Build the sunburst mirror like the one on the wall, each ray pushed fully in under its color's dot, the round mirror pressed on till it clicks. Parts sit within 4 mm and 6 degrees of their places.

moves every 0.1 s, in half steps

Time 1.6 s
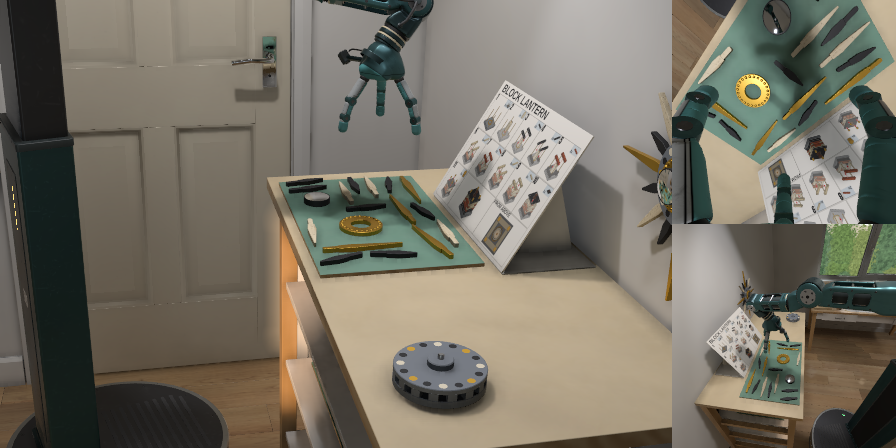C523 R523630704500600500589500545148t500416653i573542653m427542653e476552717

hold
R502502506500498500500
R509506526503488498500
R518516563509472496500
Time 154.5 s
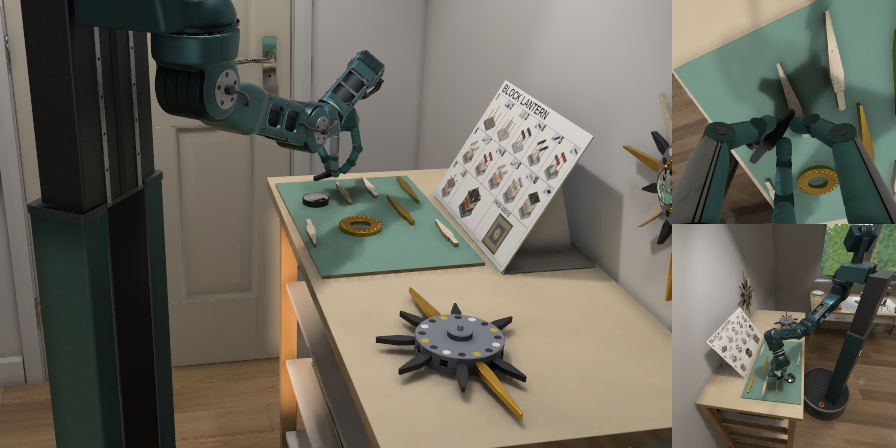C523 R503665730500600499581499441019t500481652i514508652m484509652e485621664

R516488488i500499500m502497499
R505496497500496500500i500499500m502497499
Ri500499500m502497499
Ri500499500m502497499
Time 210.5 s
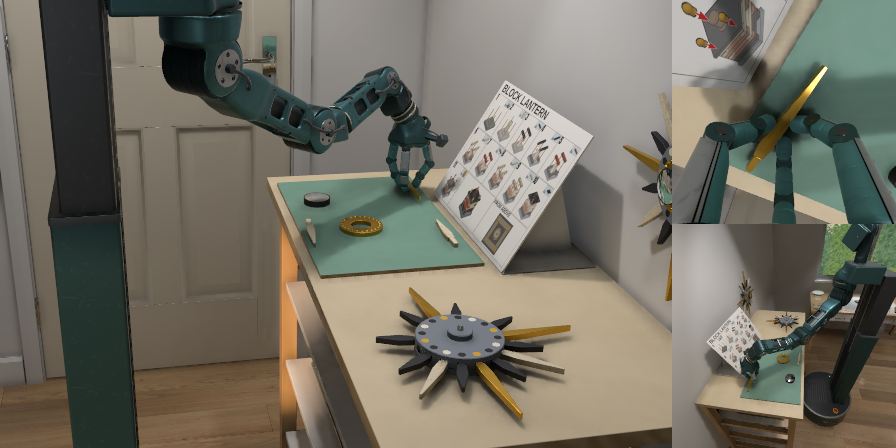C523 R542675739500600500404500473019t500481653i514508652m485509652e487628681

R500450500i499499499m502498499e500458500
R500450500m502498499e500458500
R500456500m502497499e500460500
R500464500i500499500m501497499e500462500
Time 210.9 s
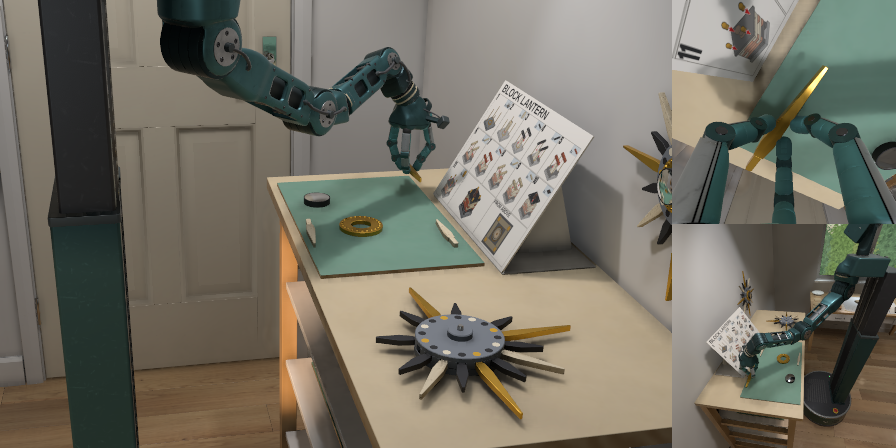C523 R542665739500600500404500473019t500480653i514508652m485509652e487619681

R500464500i500499500m501497499e500462500
R500464500i500499500m501498499e499462498
R499462498i500498499m501498499e499462498
R499458498i500498499m501498499e499460498
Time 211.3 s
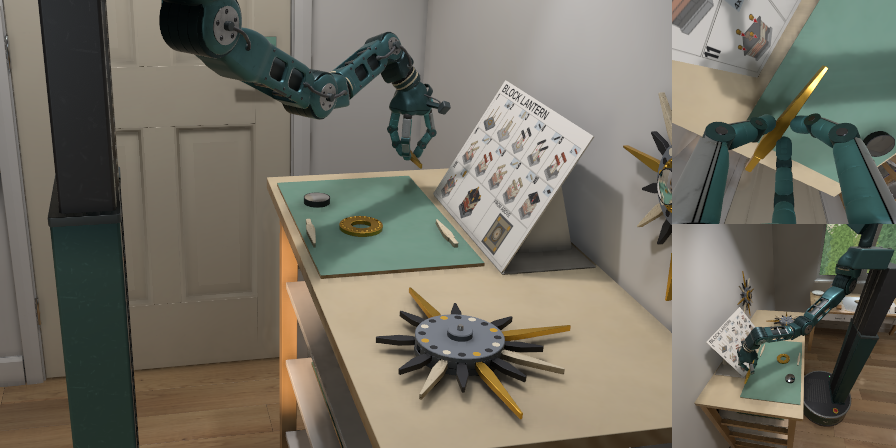C523 R542657739500600500404500473019t500480653i515508652m485509652e487611681

R500460500i500498499m501498499e500460500
R500460500i500498500m501498499e500460500
R500462500i500498500m501498499e500460500
R500460500t500504498i500498500m501498499e500460500
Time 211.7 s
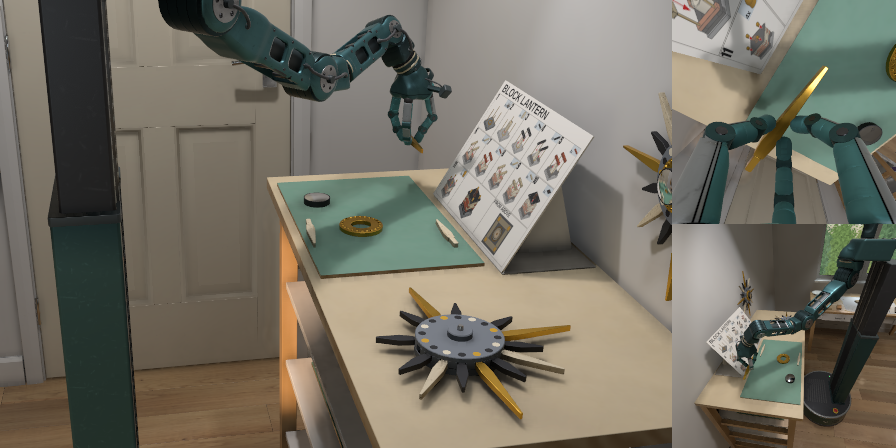C523 R542648739500600500404500472019t500480653i515509652m485509652e487602681

R500466500i500498500m501498500e499462498
R500476500i500498500m501498500e499466498
Ri500498500m501498500
Ri500498500m501498499
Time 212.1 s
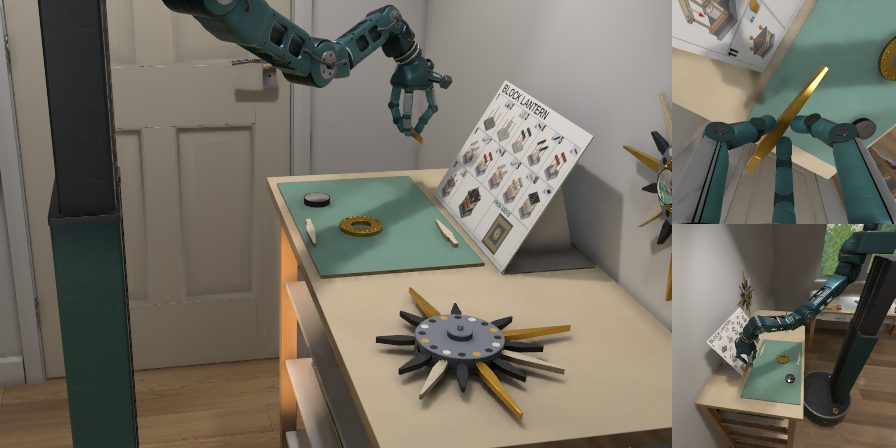C523 R542644739500600500404500472019t500481652i515509652m485509652e487595681

Ri500498500m501498499
Ri500498500m501498499
Ri500498499m501498499
R499500496i500498499m501498499
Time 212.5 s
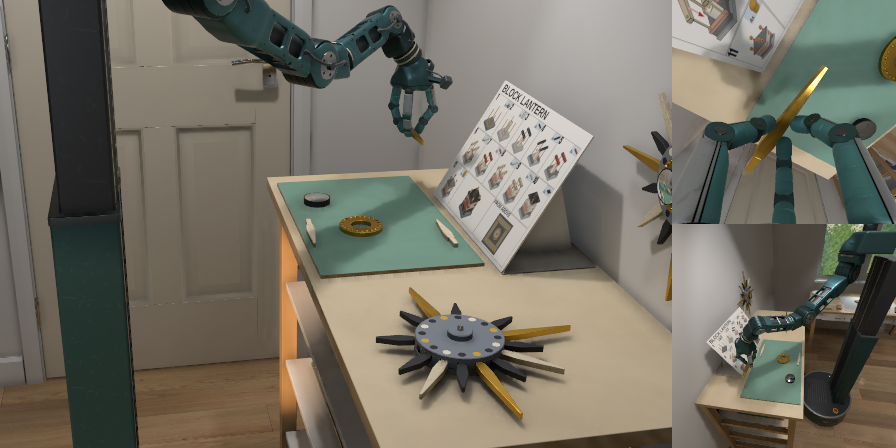C523 R542644739500600500404500472019t500481652i515508652m485509652e487596681

R496506481500502500500i500498499m501498499
R491514460498506501500i500498500m501498500
R483526431497512502500i500498500m501498500
R476534404495514503500i500498500m501498500
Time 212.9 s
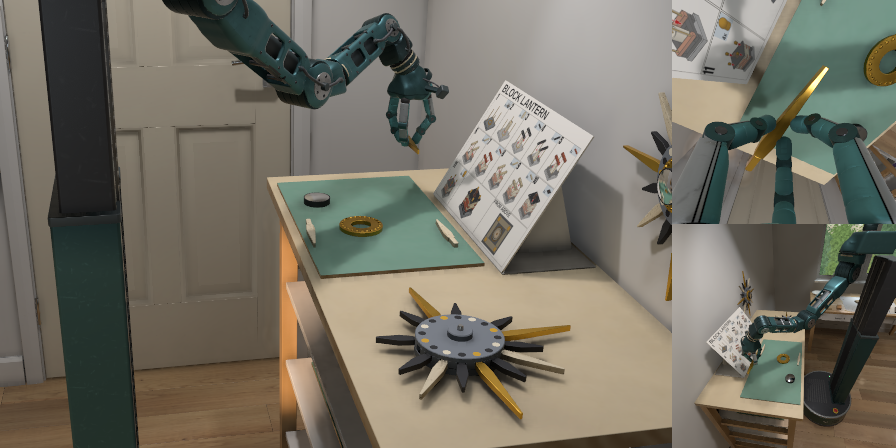C523 R539648728499600499402499478019t500481652i515509652m485509652e484604676

R469536387497516502500i500498500m501498499
R464534381498516501500i500498500m501498499
R462534378500516500500i500498500m501498499
R460534376500516500500i500498499m501498499
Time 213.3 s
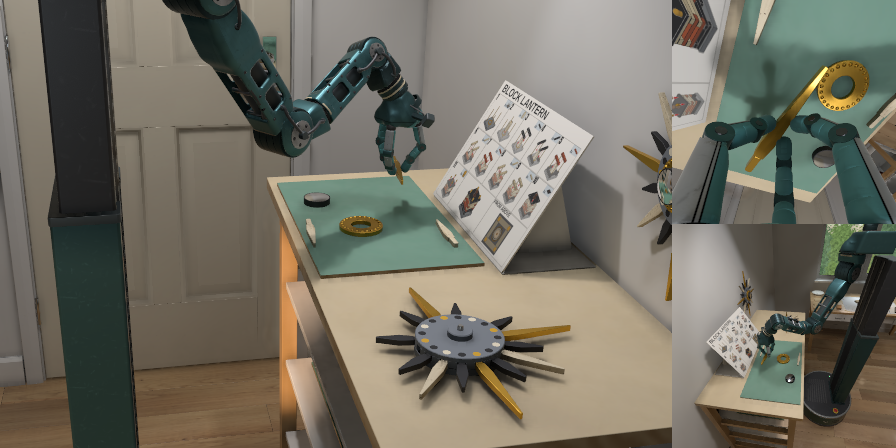C523 R531656703499600499400499490019t500481652i515509652m485509652e476622658

R460532376500516500500i500498499m501498499
R459530377502516499500i500498499m501498499
R459524384502516499500i500498500m501498499
R462520399500514500500i500498500m501498499
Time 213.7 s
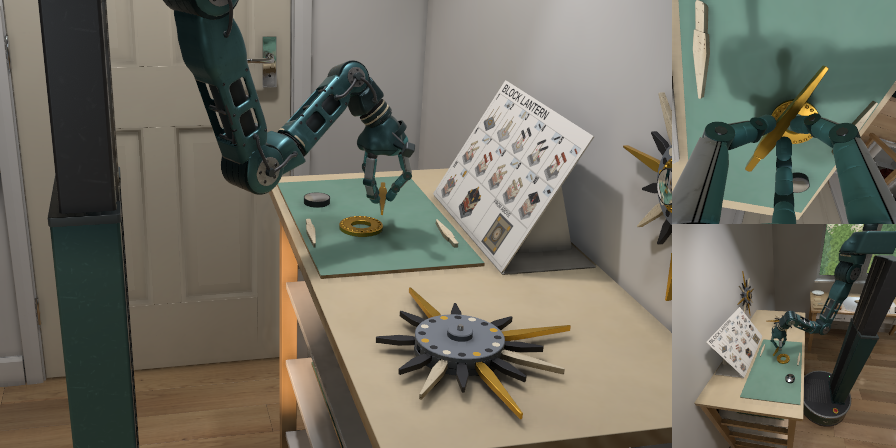C523 R522661677500600501400500502019t500481652i515509652m485509652e463633639

R472514427498510501500i500498500m501498499
R482510454497508500500i500498500m501498500
R492504479i500498500m501498500
R498502494i500498500m501498500
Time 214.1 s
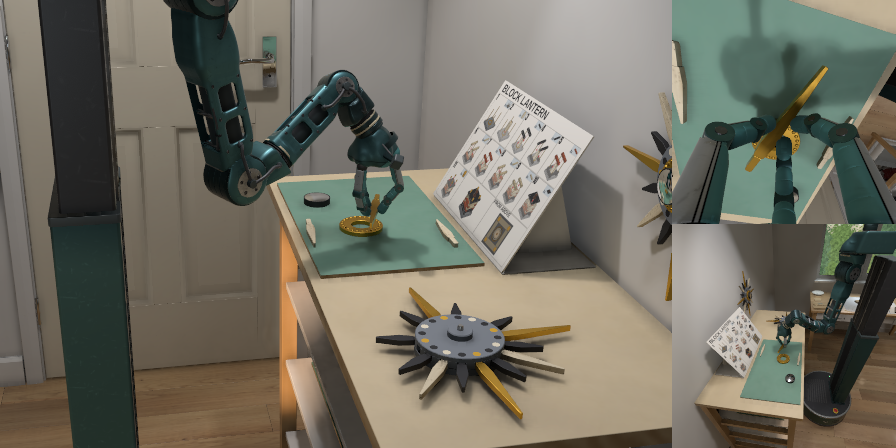C523 R518663668500600500400500507019t500481652i515509652m485509652e456636631

Ri500498499m501498499
Ri500498499m501498499
Ri500498499m501498499
Ri500498500m501498499 B500500495
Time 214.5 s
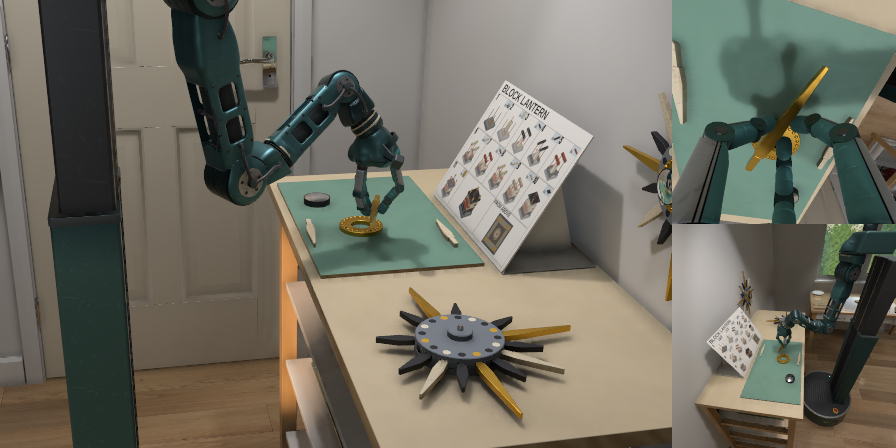C523 R518663668500600500400500507019t500481652i515509652m485509652e456636631

Ri500498500m501498499 B500500487
Ri500498500m501498499 B500500477
Ri500498499m501498499 B500500468
R502500499i500498499m501498499 B500500460
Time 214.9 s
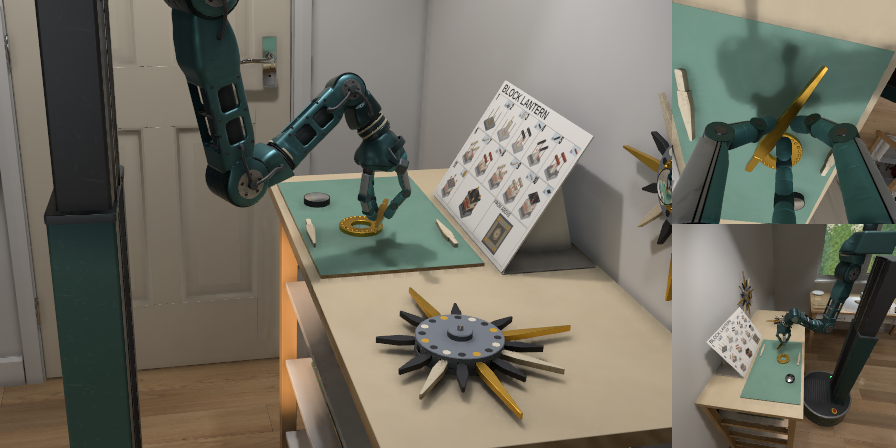C523 R522663661500600500401500514019t500481652i515508652m485509652e457636629

Ri500498500m501498500 B500500452
Ri500498500m501498499 B500500446
Ri500498500m501498499 B500500439
Ri500498500m501498499 B500500434
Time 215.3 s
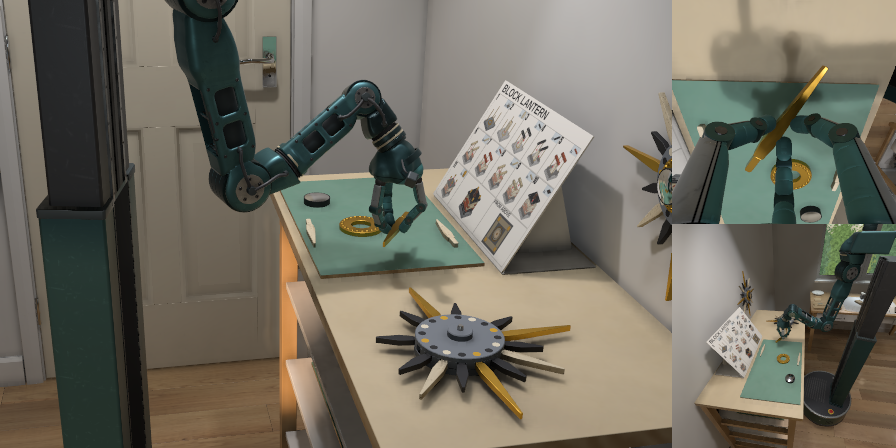C523 R528663644500600500405500531019t500481652i515509652m485509652e459636624

R500500497i500498500m501498500 B500500428
Ri500498500m501498500 B500500424
Ri500498499m501498499 B500500421
Ri500498499m501498499 B500500420
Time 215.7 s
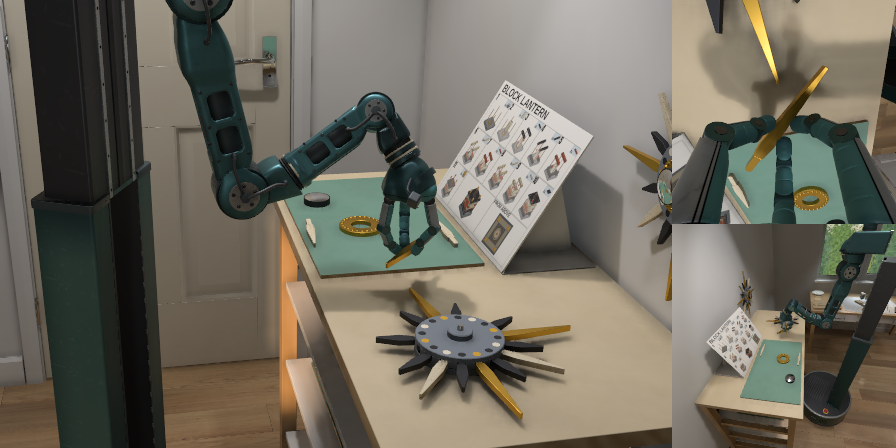C523 R532663619500600500414500552019t500481652i515508652m485509652e459636616

Ri500498499m501498499 B500500418
Ri500498500m501498499 B500500417
Ri500498500m501498499 B500500418
Ri500498500m501498499 B500500419
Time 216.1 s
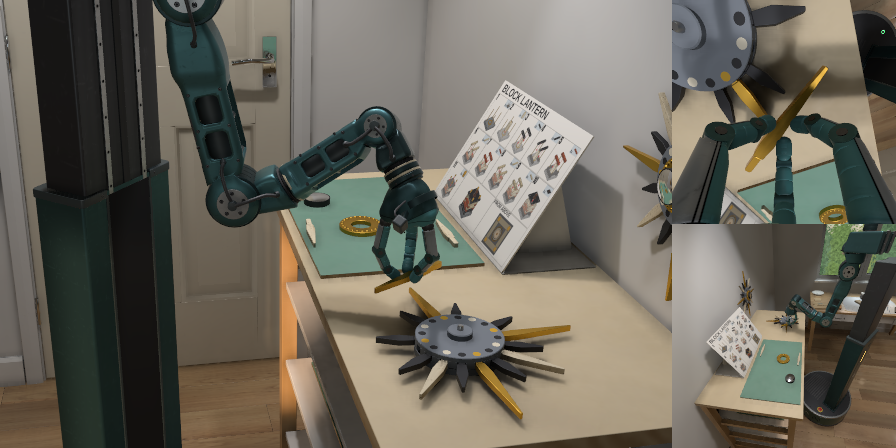C523 R529663593500600500430500571019t500481652i515509652m485509652e458636608

Ri500498500m501498500 B500500423
Ri500498500m501498500 B500500427
Ri500498500m501498500 B500500432
Ri500498499m501498499 B500500437
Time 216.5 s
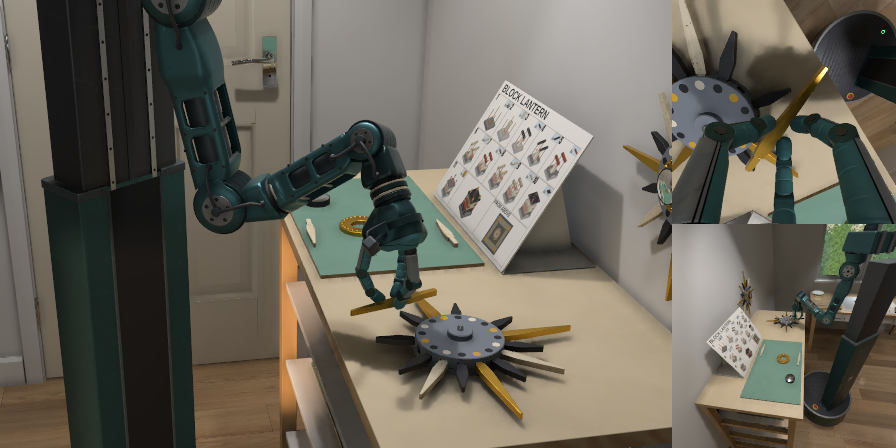C523 R521663571500600500447500585019t500481652i515509652m485509652e455636601

Ri500498499m501498499 B500500443
Ri500498499m501498499 B500500450
R501498502i500498500m501498499 B500500458
Ri500498500m501498499 B500500466
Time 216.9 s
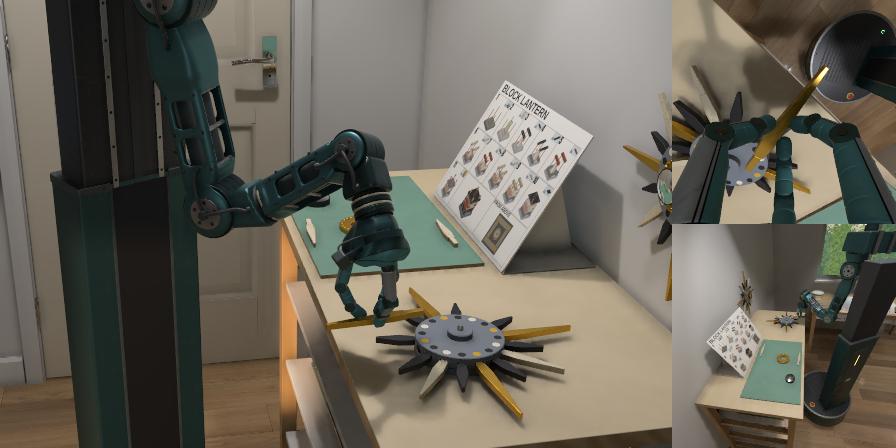C523 R514663558500600500459500591019t500481652i515509652m485509652e452636596

Ri500498500m501498499 B500500474
Ri500498499m501498499 B500500483
R501500502i500498499m501498499 B500500492
Ri500498500m501498500
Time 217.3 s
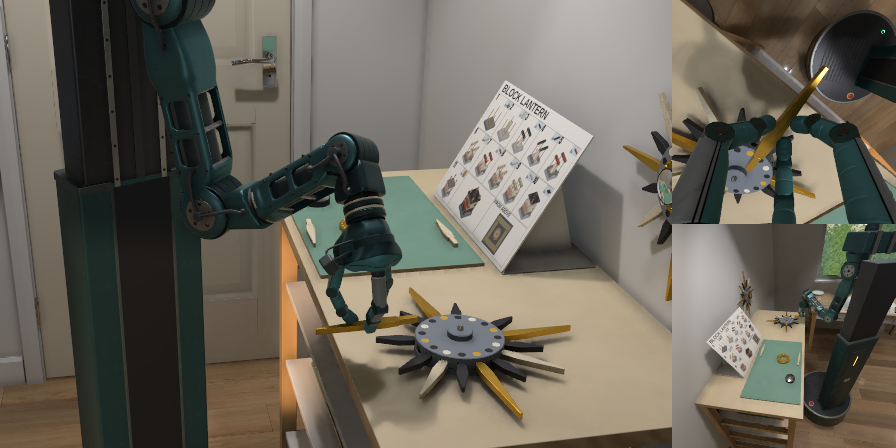C523 R511663554500600500463500593019t500481652i515509652m485509652e451636595

Ri500498500m501498499
Ri500498500m501498499
Ri500498500m501498499
Ri500498500m501498500
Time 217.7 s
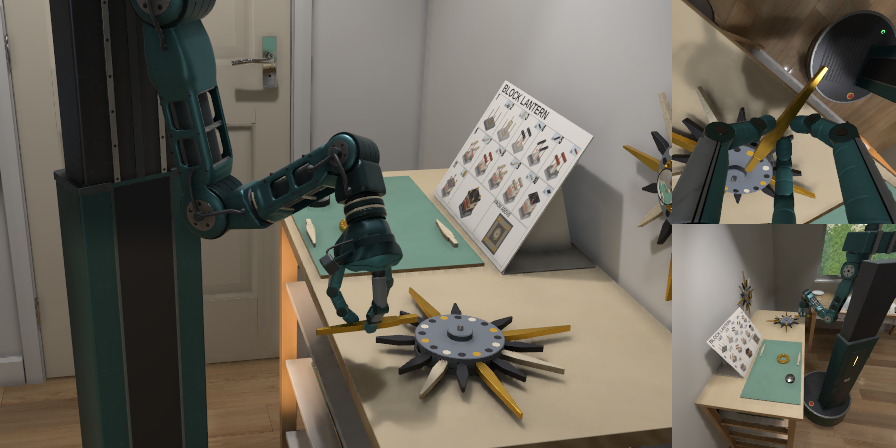C523 R511663554500600500463500593019t500481652i515509652m485509652e451636595

Ri500498500m501498500
Ri500498499m501498499
Ri500498499m501498499
Ri500498499m501498499
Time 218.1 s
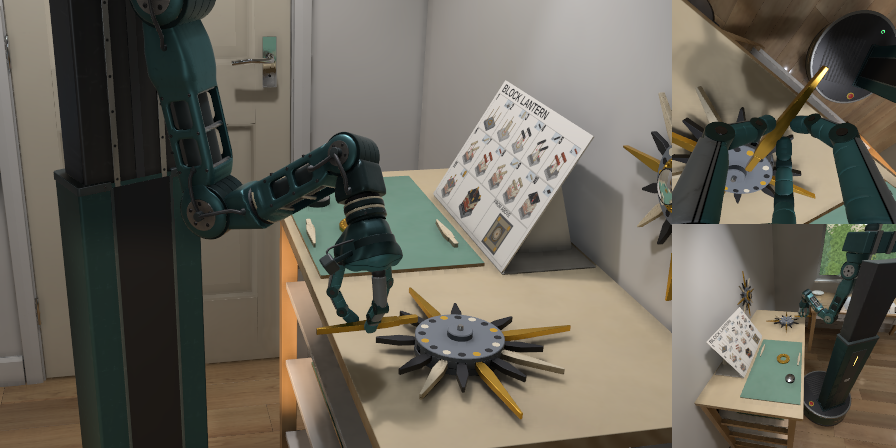C523 R511663554500600500463500593019t500481652i515509652m485509652e451636595

Ri500498500m501498499
R499510498i500498500m501498499
R496526498i500498500m501498499
R496546498502500499500i500498500m501498500
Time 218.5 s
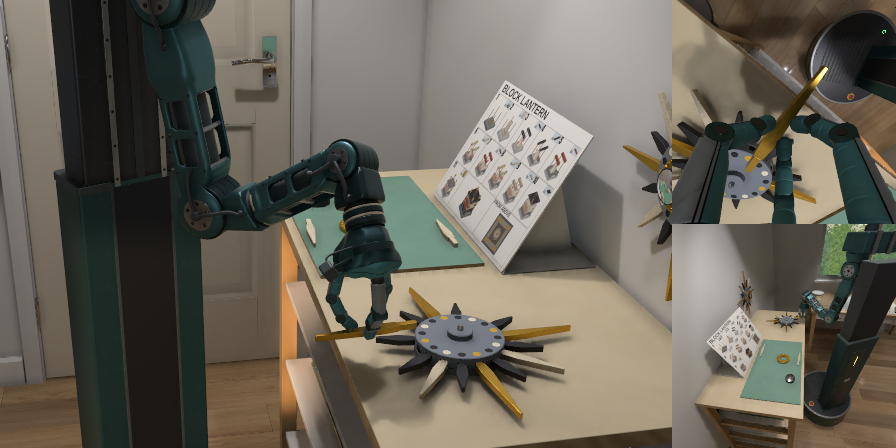C523 R511667554500600500463500593019t500481652i515509652m485509652e450636595

R496560498i500498500m501498500
R497552500i500498500m501498500
R500532500i500498499m501498499
R506516501i500498499m501498499
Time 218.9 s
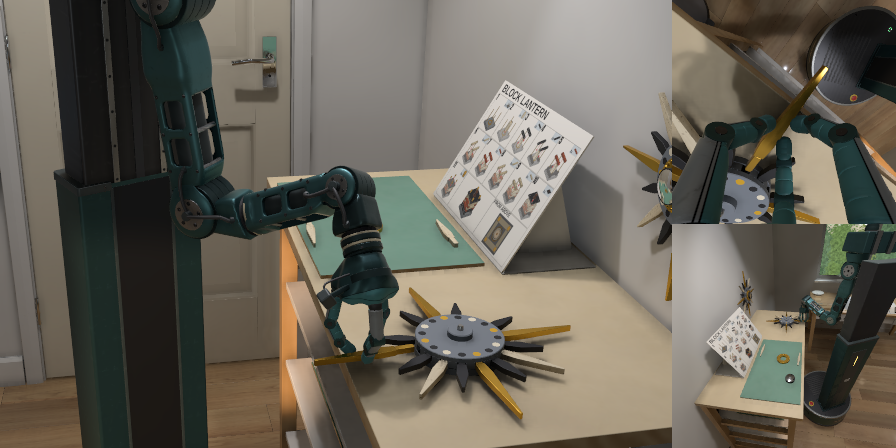C523 R511676554500600501463499593019t500481652i515508652m485509652e447636597

R510506503i500498499m501498499
R512500503i500498500m501498499
R513500505i500498500m501498499
R520500508i500498500m501498499
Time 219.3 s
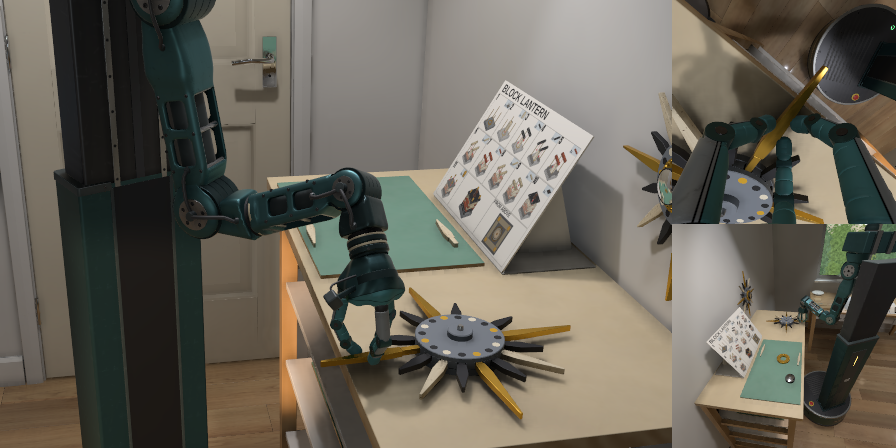C523 R514677555500600501463500593019t500481652i515509652m485509652e448636596

R529500509i500498500m501498499
R531500510i500498499m501498499
R527500510i500498499m501498499
R516498506i500498500m501498500
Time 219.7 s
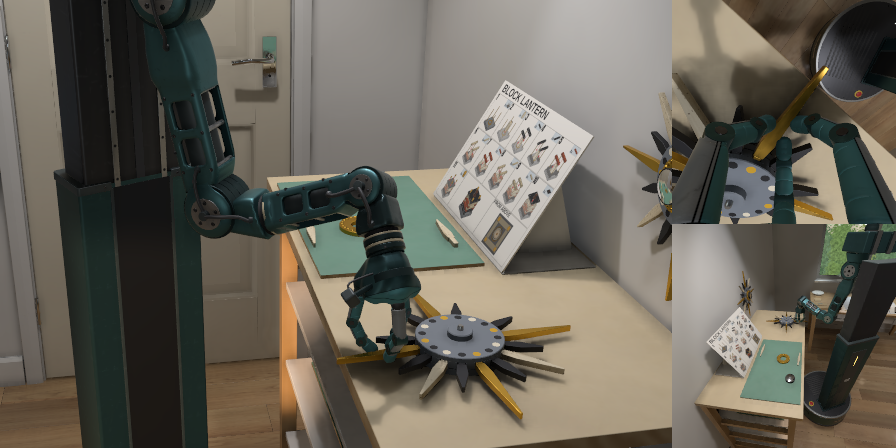C523 R520677557500600500463500593019t500481652i515509652m485509652e453635595

Ri500498500m501498500
Ri500498500m501498500
R501500502i500498499m501498499
Rt500503499i500498499m501498499
